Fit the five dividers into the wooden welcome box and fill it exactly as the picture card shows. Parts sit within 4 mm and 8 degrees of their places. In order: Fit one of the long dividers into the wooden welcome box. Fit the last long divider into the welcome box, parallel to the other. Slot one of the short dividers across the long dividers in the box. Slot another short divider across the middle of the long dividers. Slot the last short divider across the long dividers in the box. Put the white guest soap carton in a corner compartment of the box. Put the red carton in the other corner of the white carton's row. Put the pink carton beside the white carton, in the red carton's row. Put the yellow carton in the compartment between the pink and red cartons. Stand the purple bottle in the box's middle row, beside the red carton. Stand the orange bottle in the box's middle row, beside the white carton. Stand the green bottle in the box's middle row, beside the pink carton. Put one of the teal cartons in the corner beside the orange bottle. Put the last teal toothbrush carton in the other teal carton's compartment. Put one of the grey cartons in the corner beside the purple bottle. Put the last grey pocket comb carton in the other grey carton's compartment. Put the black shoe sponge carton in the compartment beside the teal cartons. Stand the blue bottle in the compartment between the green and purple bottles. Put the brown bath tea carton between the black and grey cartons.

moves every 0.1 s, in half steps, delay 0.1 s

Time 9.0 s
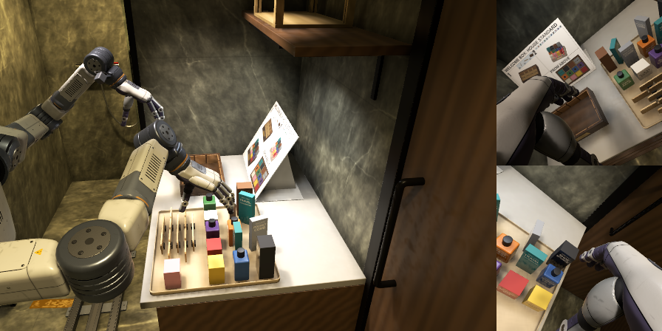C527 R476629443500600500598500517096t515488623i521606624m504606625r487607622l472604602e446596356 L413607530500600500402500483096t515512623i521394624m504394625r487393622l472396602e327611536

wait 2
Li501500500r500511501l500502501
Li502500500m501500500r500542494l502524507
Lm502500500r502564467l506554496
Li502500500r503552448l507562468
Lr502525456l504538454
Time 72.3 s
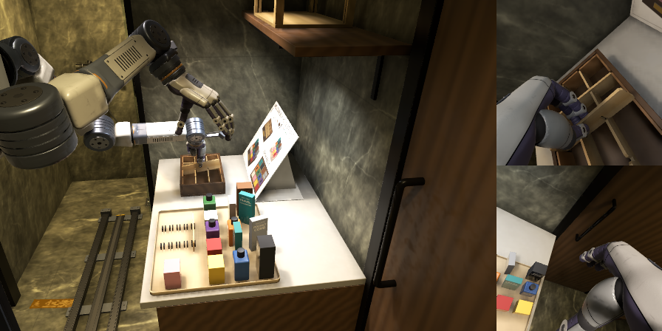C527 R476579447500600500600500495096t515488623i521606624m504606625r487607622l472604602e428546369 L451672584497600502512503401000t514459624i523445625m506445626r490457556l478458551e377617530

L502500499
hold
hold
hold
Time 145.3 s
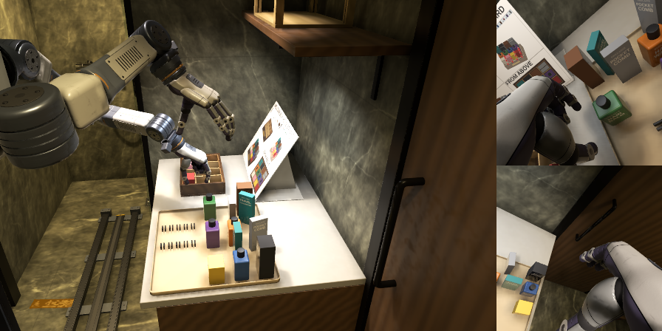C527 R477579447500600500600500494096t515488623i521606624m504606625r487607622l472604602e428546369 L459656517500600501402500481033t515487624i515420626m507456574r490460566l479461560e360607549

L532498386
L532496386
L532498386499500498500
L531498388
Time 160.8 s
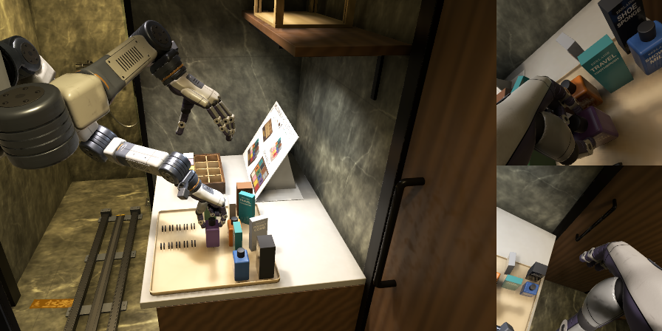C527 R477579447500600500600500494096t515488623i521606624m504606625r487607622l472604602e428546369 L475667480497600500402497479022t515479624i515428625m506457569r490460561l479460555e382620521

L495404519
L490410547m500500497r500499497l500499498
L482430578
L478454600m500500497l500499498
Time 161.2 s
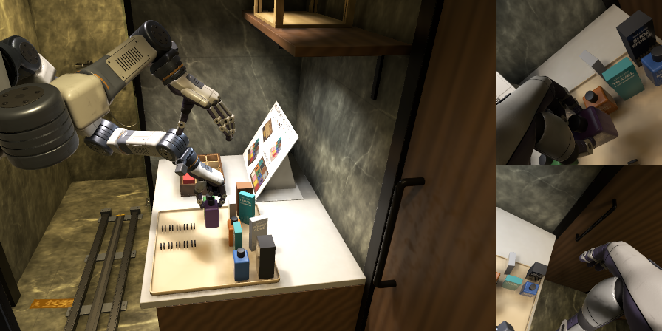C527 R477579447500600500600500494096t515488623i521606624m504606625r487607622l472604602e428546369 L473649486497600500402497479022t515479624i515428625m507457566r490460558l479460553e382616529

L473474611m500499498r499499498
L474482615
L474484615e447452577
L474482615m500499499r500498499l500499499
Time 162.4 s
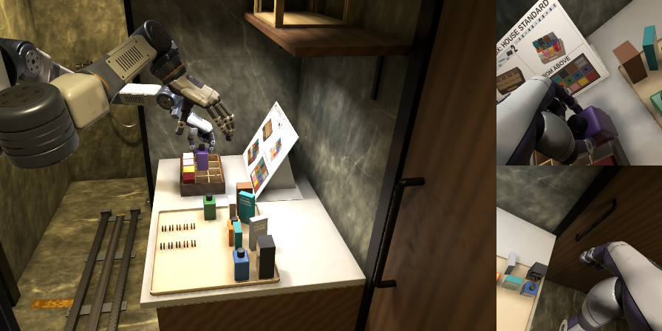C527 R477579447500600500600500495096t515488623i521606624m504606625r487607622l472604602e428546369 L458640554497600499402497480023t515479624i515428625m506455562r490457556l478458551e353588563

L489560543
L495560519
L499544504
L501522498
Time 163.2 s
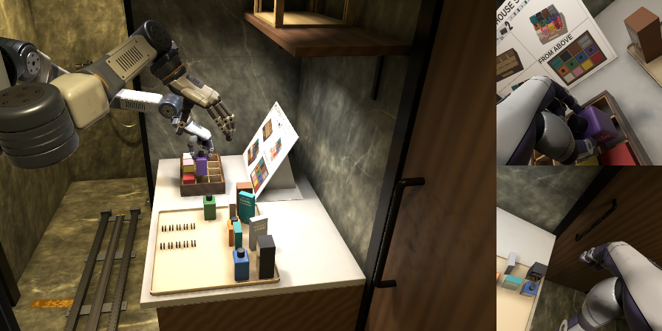C527 R477579447500600500600500494096t515488623i521606624m504606625r487607622l472604602e428546369 L456652561497600499402497480023t515479624i515428625m506455562r490457556l478458551e352592561

L501518502500496500500
L500522500
L498522499
L498522499
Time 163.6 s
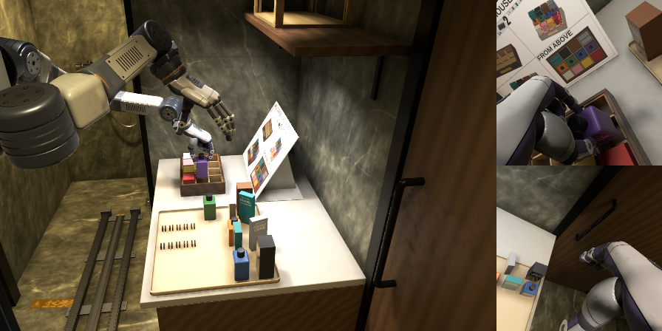C527 R477579447500600500600500494096t515488623i521606624m504606625r487607622l472604602e428546369 L456656561497600499402497478023t515479624i515428625m506455562r490457556l478458551e352594559

L500522500
L500524500
L500528500
L500532500
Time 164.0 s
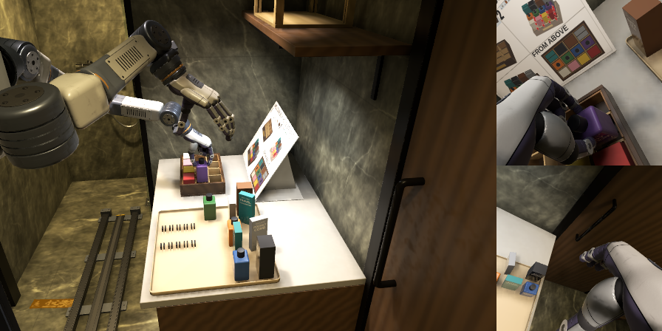C527 R477579447500600500600500494096t515488623i521606624m504606625r487607622l472604602e428546369 L456661562497600499402497478023t515479624i515428625m506455562r490457556l478458551e353597558

L500536500
L500534500
L500528500
L500520500
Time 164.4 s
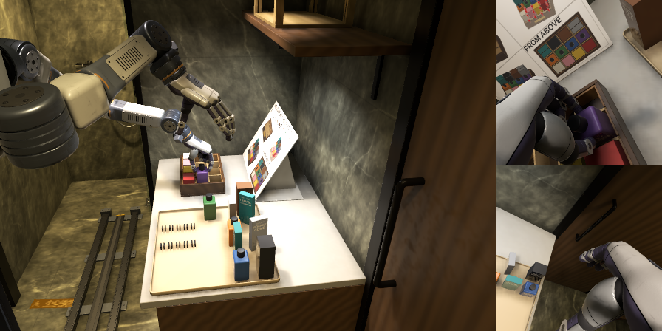C527 R477579447500600500600500494096t515488623i521606624m504606625r487607622l472604602e428546369 L456668562497600499402497478023t515479624i515428625m506455562r490457556l478458551e353600555

L500510500
hold
hold
hold
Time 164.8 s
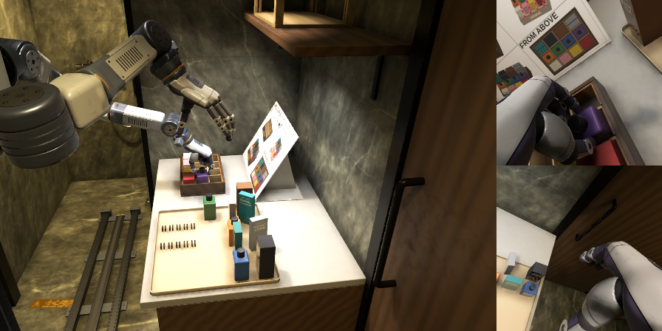C527 R477579447500600500600500495096t515488623i521606624m504606625r487607622l472604602e428546369 L456670562497600499402497478023t515479624i515428625m506455562r490457556l478458551e354601555

Lt501489498i501511498
Lt501500500i500501500
L500500500t500502500i500498500
Lt500504500i500496500
Lt499506500i500494500m500501503r500501502l500501501
Lm500501506r500503503l501503503
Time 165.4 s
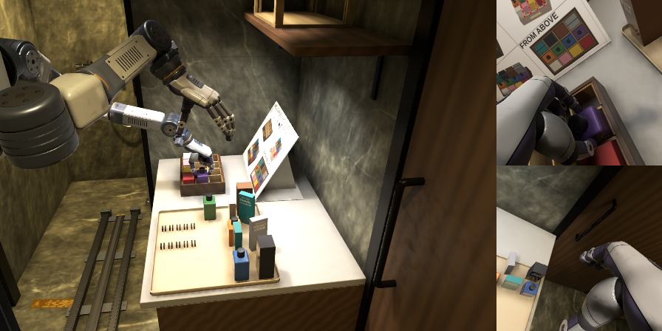C527 R477579447500600500600500494096t515488623i521606624m504606625r487607622l472604602e428546369 L456670562497600499402497478028t516483624i515425626m506455563r490457556l478458551e354601555

Lt500502500m500500507r500502506l500502504
Lm500500506r500501504l501502506
L500488500t500499500m500500505r500500503
L500468500m500501504r500500502l501500504
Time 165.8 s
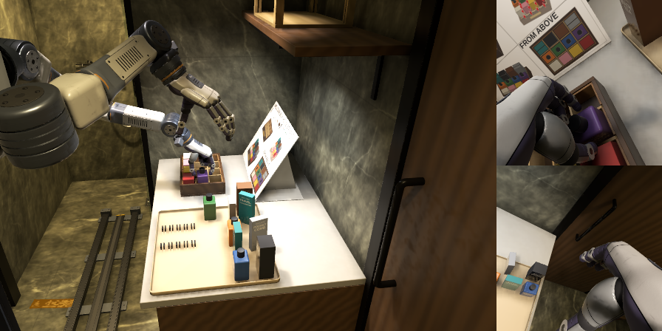C527 R477579447500600500600500494096t515488623i521606624m504606625r487607622l472604602e428546369 L456670562497600499402497478033t515486624i515421626m506456570r490459561l478461556e354600555

L503446490r500500502l500500502
L510434476m500500502r500500502l500500502
L521438452r500500502
L533452428r500500502
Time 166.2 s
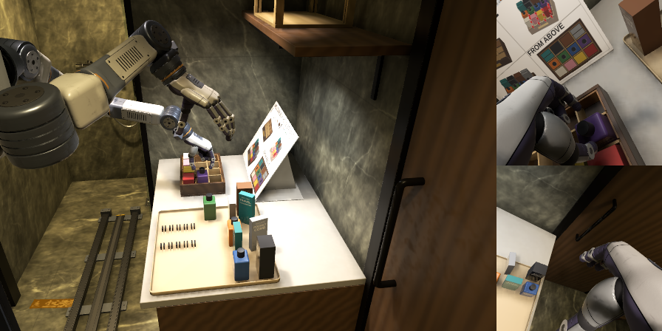C527 R476579447500600500600500495096t515488623i521606624m504606625r487607622l472604602e428546369 L457659559497600499402497478032t515486625i515421626m506456574r490459564l478461559e354597557

L540472409r500500502
L544486402
L545494400
L546496396500502500500
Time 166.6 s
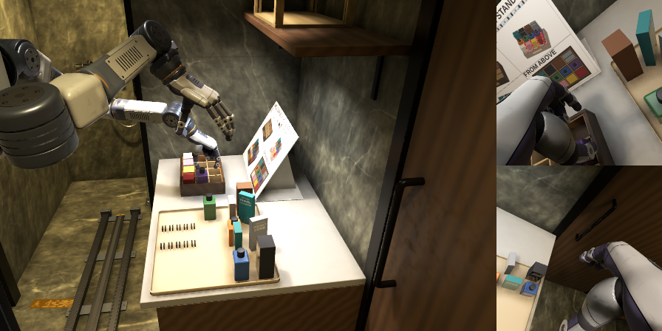C527 R477579447500600500600500494096t515488623i521606624m504606625r487607622l472604602e428546369 L465654541497600499402497478032t515486625i515421626m506456574r490460566l478461560e363604551

L546494396
L546494396
L545494398
L545494398
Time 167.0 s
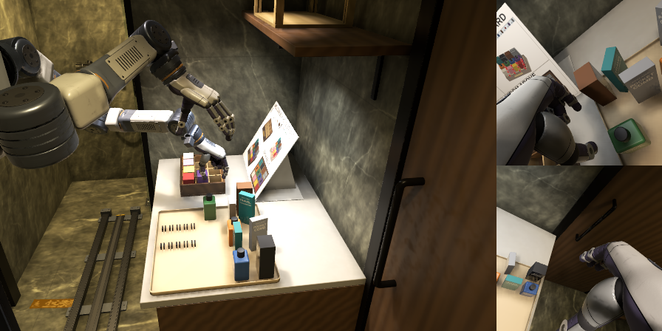C527 R477579447500600500600500494096t515488623i521606624m504606625r487607622l472604602e428546369 L474653520497600499402497479032t515486625i515421626m506456574r490460566l478461560e374611540

L545494398
L546496396500502500500
L543498400
L541504405
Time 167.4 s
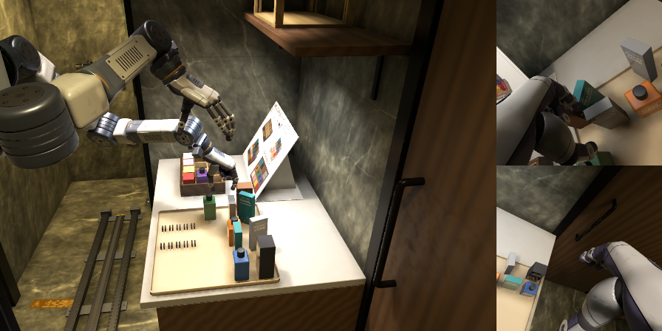C527 R477579447500600500600500494096t515488623i521606624m504606625r487607622l472604602e428546369 L484652500497600499402497480032t515486625i515421626m506456574r490460566l478461560e386615526

L536518416
L530536433
L517550457
L507552479
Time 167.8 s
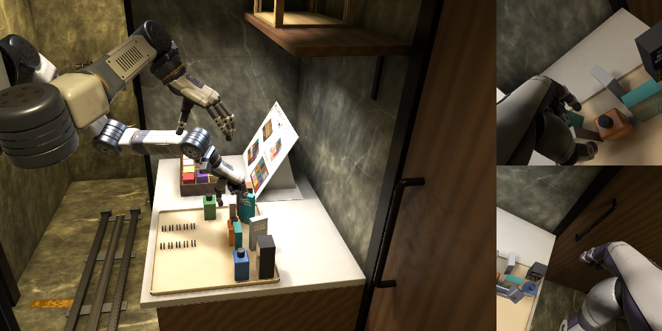C527 R477579447500600500600500494096t515488623i521606624m504606625r487607622l472604602e428546369 L490656484497600500402497480032t515486625i515421626m506456574r490460566l478461560e393617515

L501538496
L500520500
hold
hold
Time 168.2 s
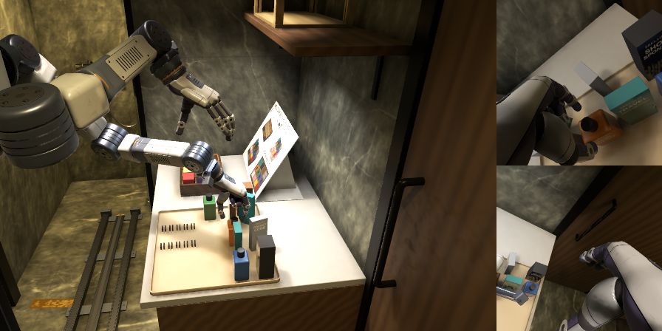C527 R477579447500600500600500495096t515488623i521606624m504606625r487607622l472604602e428546369 L491663483497600499402497480032t515486625i515421626m506456574r490460566l478461560e392618513

hold
L504512501
L508524502500502500500
L506530502
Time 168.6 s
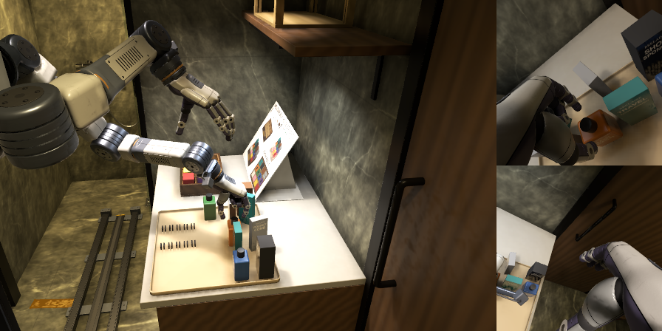C527 R477579447500600500600500494096t515488623i521606624m504606625r487607622l472604602e428546369 L491664483497600500402497480032t515486625i515421626m506456574r490460566l478461560e393618512

L504530501e502500501
L500528500
L500524500
L500514500
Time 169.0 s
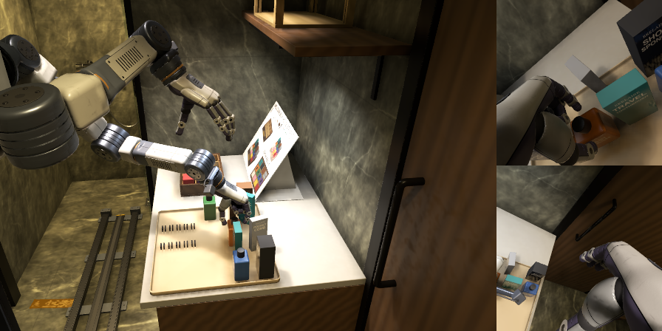C527 R477579447500600500600500494096t515488623i521606624m504606625r487607622l472604602e428546369 L492670483497600500402497481032t515486625i515421626m506456574r490460566l478461560e393618512

hold
hold
hold
hold
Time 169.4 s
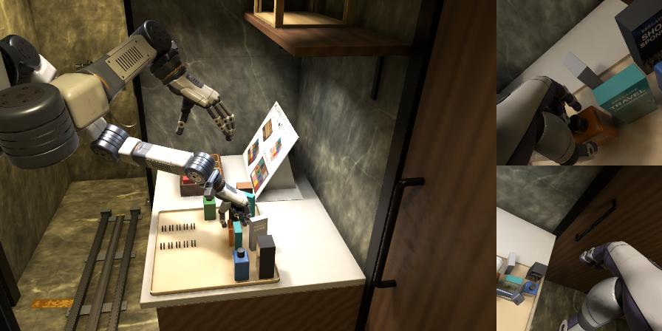C527 R477579447500600500600500494096t515488623i521606624m504606625r487607622l472604602e428546369 L492671483497600500402497481032t515486625i515421626m506456574r490460566l478461560e393618512

Lt500495500i500505500
hold
Lt500495500i500506500
Lt500496500i500506500
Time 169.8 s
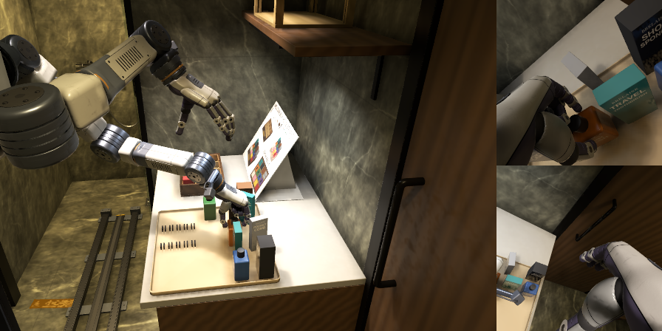C527 R477579447500600500600500495096t515488623i521606624m504606625r487607622l472604602e428546369 L492671483497600500402497481027t515482625i515425626m506456574r490460566l478461560e393618512

Lt500501500i500506500
Lt500496499i500505499
Lt501487498i502512497m500500497r500500498l501500498
Lt502478495i503519495r500500497
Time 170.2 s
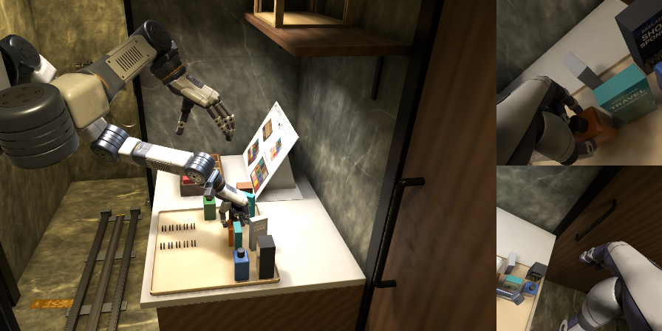C527 R477579447500600500600500495096t515488623i521606624m504606625r487607622l472604602e428546369 L492671483497600500402497481024t515482624i515429626m507456574r490460566l479461559e393618512

L500486500t502477494i503520494m500500497l501500497
L501464498t502476494i502521494m500500497r500500497l501500497
L500432500m500500497r500500497
L500402500t501478495i502522494m500500497l500500498
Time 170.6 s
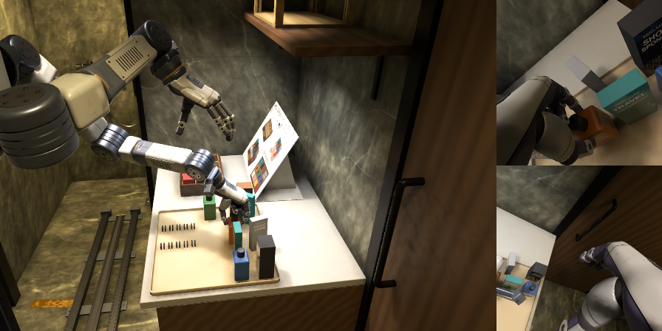C527 R477579447500600500600500495096t515488623i521606624m504606625r487607622l472604602e428546369 L492665483497600499402497481022t515480624i515429625m507456570r490460562l479461556e393617513

L500386500m500500497r500500497l500500498
L500380500
L494388517m500500497r500499497l500499498
L484402545
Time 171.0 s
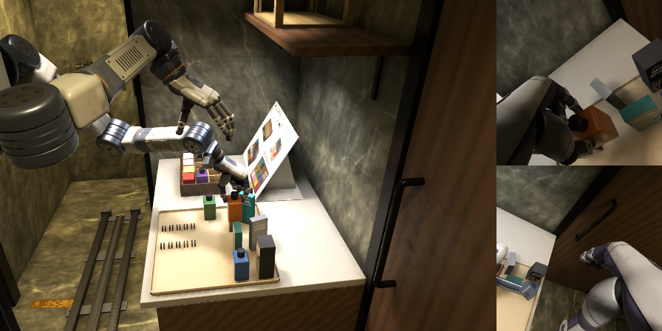C527 R477579447500600500600500495096t515488623i521606624m504606625r487607622l472604602e428546369 L492642484498600500402498481023t515480624i515429625m507456566r490460559l479461553e397613517

L474432576m500500497l500499498e486478562
L465462601m500499498r499499498e466480576
L460488612
L460500614
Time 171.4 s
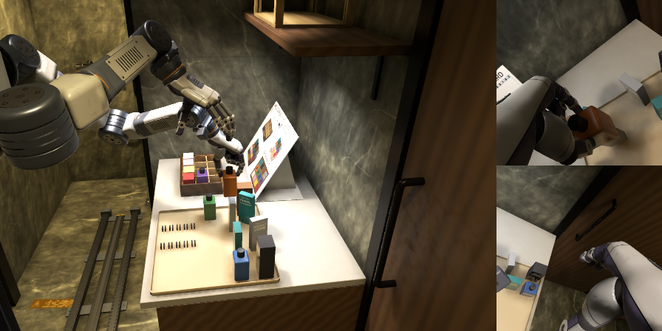C527 R477579447500600500600500495096t515488623i521606624m504606625r487607622l472604602e428546369 L485633502497600500402497481023t515480624i515429625m507455563r490458556l479460552e390610530

L460502612t502478495m500500499r500498499l500499499
L460502612
L460504614
L460504614
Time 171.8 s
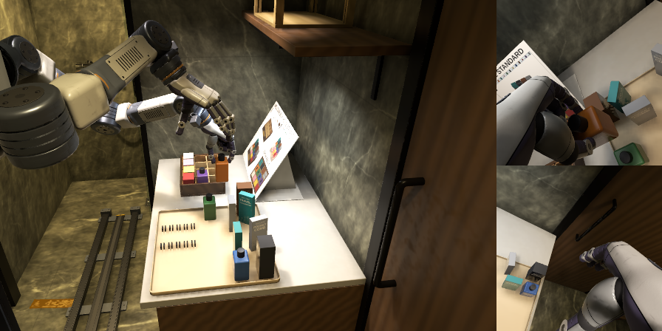C527 R477579447500600500600500494096t515488623i521606624m504606625r487607622l472604602e428546369 L477634524497600499402497481023t515480624i515429625m507455563r490457556l478459551e378606544

L460504614
L460502614
L460504614
L460502612
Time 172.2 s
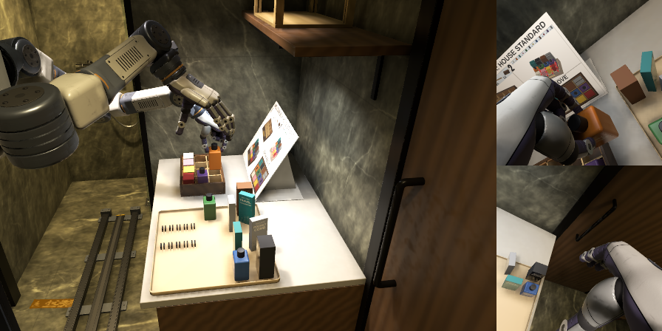C527 R477579447500600500600500495096t515488623i521606624m504606625r487607622l472604602e428546369 L469635547497600499402497481023t515480624i515429625m507455562r490457556l478459551e366600554

L460504612
L460502614
L458504615
L460504614
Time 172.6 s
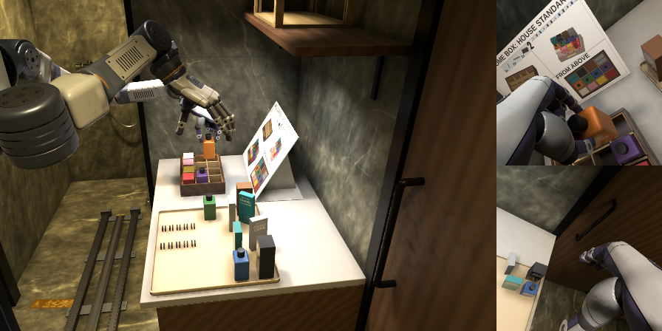C527 R477579447500600500600500495096t515488623i521606624m504606625r487607622l472604602e428546369 L461636570497600499402497481023t515480624i515429625m507455562r490457556l478459551e357593560

L460504614
L460502612
L462508608
L462516606502498501500
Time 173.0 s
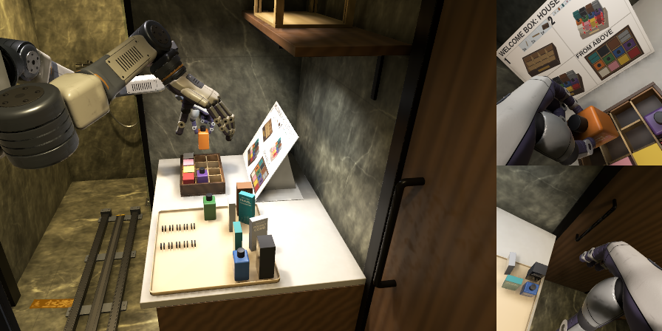C527 R477579447500600500600500495096t515488623i521606624m504606625r487607622l472604602e428546369 L453637592497600499402497481023t515480624i515429625m507455562r490457556l478459551e354589562

L468534589
L477554564
L487566536
L496560515
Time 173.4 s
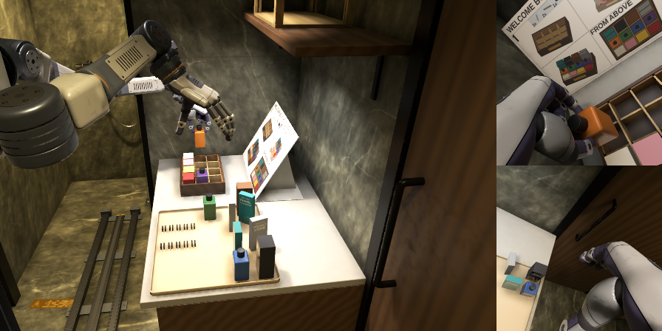C527 R477579447500600500600500494096t515488623i521606624m504606625r487607622l472604602e428546369 L448646606497600499402497480023t515480624i515429625m507455562r490457556l478459551e356591561

L499544504
L501520498
hold
hold
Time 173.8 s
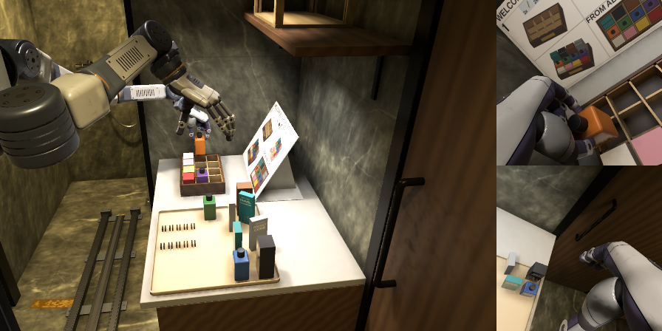C527 R477579447500600500600500494096t515488623i521606624m504606625r487607622l472604602e428546369 L448652607497600500402497480023t515480624i515429625m507455562r490457556l478459551e358593560

hold
L498508499501500498500
L498518501
L498524501
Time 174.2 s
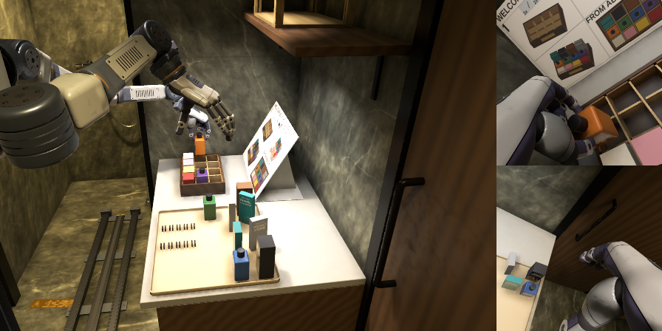C527 R477579447500600500600500495096t515488623i521606624m504606625r487607622l472604602e428546369 L448654607498600500402498480023t515480624i515429625m507455562r490457556l478459551e358594559

L500524500
L498526499
L498528499
L500528500
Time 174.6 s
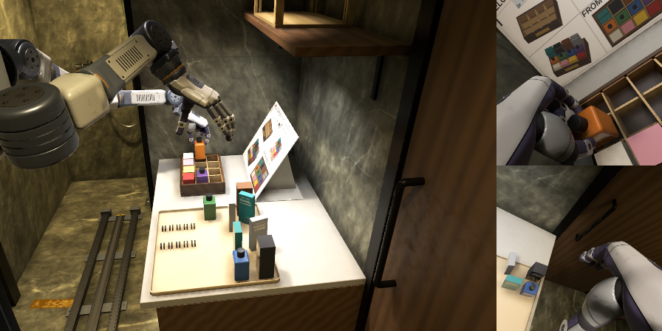C527 R477579447500600500600500494096t515488623i521606624m504606625r487607622l472604602e428546369 L448659607498600500402498480023t515480624i515429625m507455562r490457556l478459551e359596558

L502532501
L500538500
L501542498
L501536498
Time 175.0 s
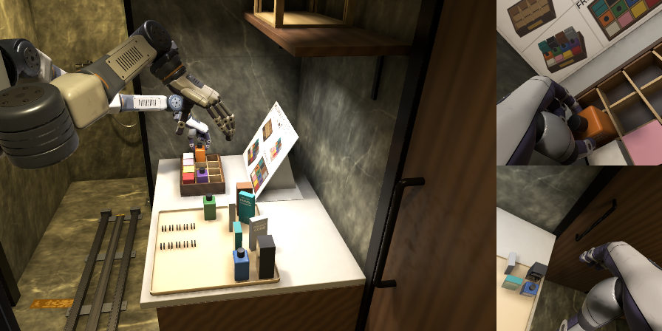C527 R477579447500600500600500494096t515488623i521606624m504606625r487607622l472604602e428546369 L448667607498600500402498480023t515480624i515429625m507455562r490457556l478459551e363599555

L500522500
L500510500
hold
hold
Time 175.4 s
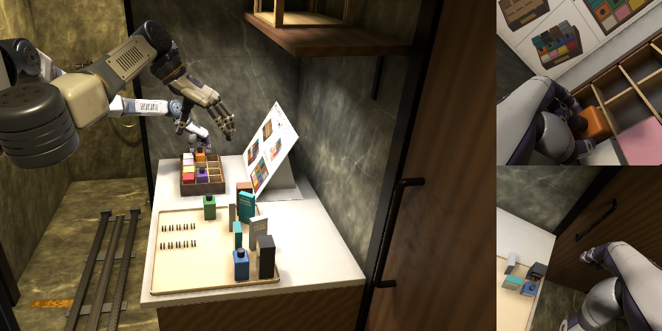C527 R477579447500600500600500494096t515488623i521606624m504606625r487607622l472604602e428546369 L448670607498600500402498480023t515480624i515429625m507455562r490457556l478459551e364600554

hold
L500502500t502483496i502516496
Lt501494499i501506499
Lt500501500i500499500
Lt500503500i500497500
Lt500505500i500496500
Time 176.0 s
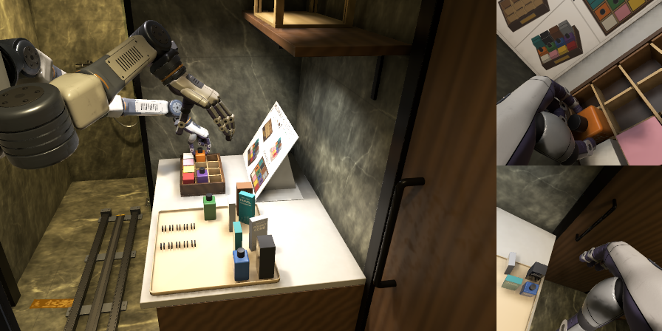C527 R477579447500600500600500494096t515488623i521606624m504606625r487607622l472604602e428546369 L448670607498600500402498480026t515481624i515426626m507455562r490457556l478459551e365600554

Lt500507500i500494500m500501505r500502504l500500503
Lm500501506l500501503
Lt500505500i500498500m500499507r500502507l501502506
L500496500m500500506r500500504l500501503
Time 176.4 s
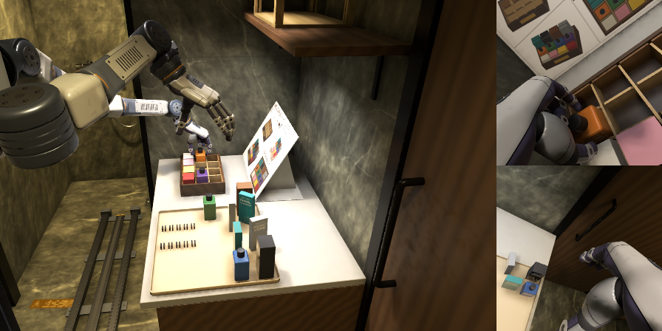C527 R477579447500600500600500494096t515488623i521606624m504606625r487607622l472604602e428546369 L448670607498600500402498480034t515487624i515421626m507456568r490459560l478460554e364600554

L499478502m500500505r500500504
L501454498t500499500m500501504r500500502l500500502
L505436483t500497500r500500502
L507432458r500500502
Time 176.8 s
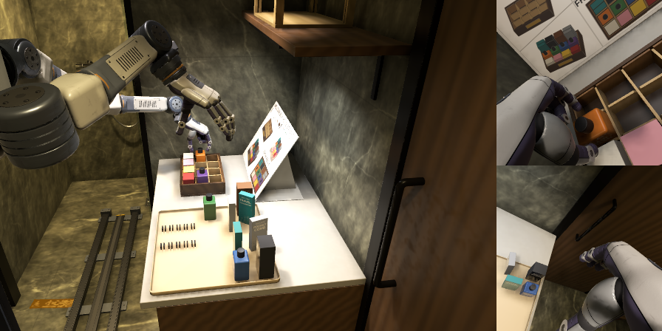C527 R477579447500600500600500495096t515488623i521606624m504606625r487607622l472604602e428546369 L448663606498600500402498480034t515488624i515421626m507456574r490459564l478460557e360598556

L514446429498500499500l501500502
L518470406r500501501
L524486393r500501501
L524496391
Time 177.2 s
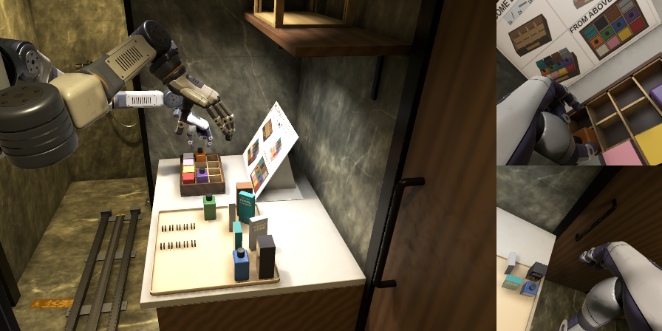C527 R476579447500600500600500494096t515488623i521606624m504606625r487607622l472604602e428546369 L452655589498600500402498480032t515486624i515421626m507457574r490460566l479461559e352598557

L525498389
L524500386
L525498387
L525500389
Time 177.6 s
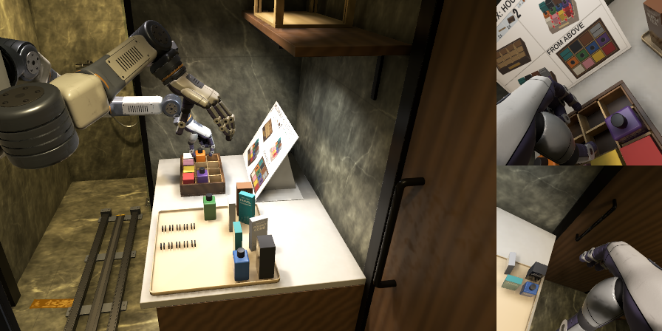C527 R477579447500600500600500494096t515488623i521606624m504606625r487607622l472604602e428546369 L456654566498600500402498480032t515486624i515421626m507457574r490460566l479460559e352603553

L525500387
L525498389
L525498389499500502500
L523500388
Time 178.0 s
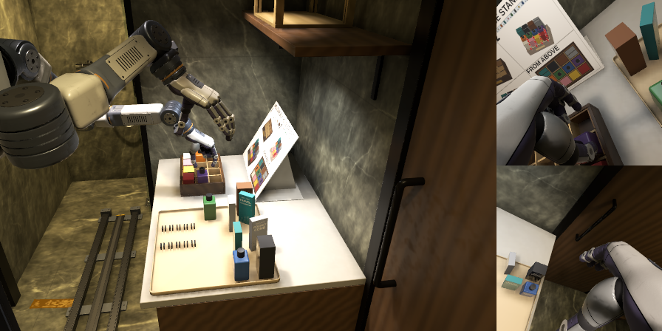C527 R477579447500600500600500494096t515488623i521606624m504606625r487607622l472604602e428546369 L461654544498600500402498480032t515486624i515421626m507457574r490460566l479460559e356610547

L523502388
L522504394
L521516404
L516528422
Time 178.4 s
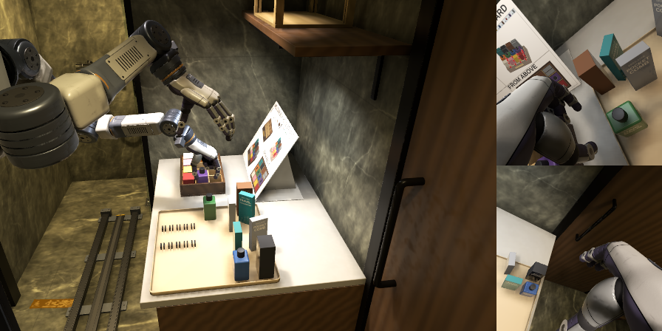C527 R477579447500600500600500494096t515488623i521606624m504606625r487607622l472604602e428546369 L466655523497600500402497480032t515486624i515421626m507457574r490460566l479460559e363617537

L510540453
L503542480
L501530496
hold
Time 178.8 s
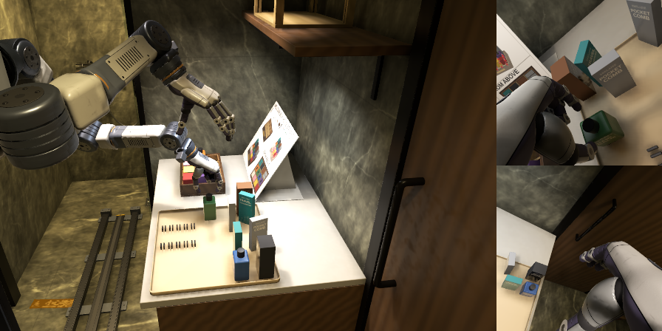C527 R477579447500600500600500494096t515488623i521606624m504606625r487607622l472604602e428546369 L467663516497600500402497480032t515486624i515421626m507457574r490460566l479460559e364620532

hold
hold
L504512501
L506524502
L506532502
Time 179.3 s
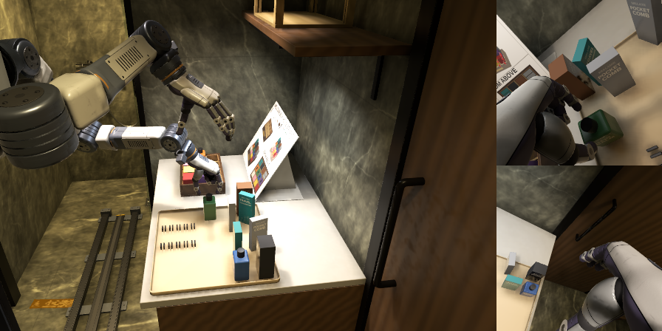C527 R477579447500600500600500494096t515488623i521606624m504606625r487607622l472604602e428546369 L468664517497600500402497480032t515486624i515421626m507457574r490460566l479460559e365620531

L504530499
L500528500
L500524500
L498516499
